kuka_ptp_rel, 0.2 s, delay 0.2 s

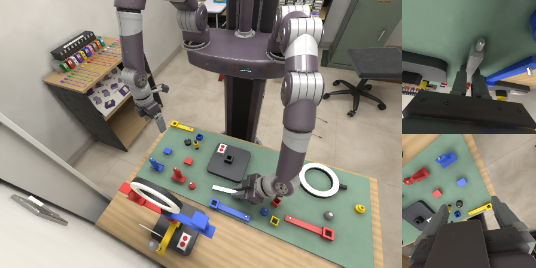R joints 5 33 21 102 0 23 14, 436 -221 197, 0 0 -100, -33 -94 0, 94. L joints 15 80 22 52 57 50 -145, 526 165 27, 9 -64 -76, 99 13 1, 15. Torso joints 837. Base. Camera 809 227 765, -53 -33 -78, -41 90 -11

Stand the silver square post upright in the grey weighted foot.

L: PTP_REL {A1 0.02, A2 -5.37, A3 1.53, A4 4.40, A5 0.46, A6 -0.23, A7 2.08}
L: GRIP(0.0)
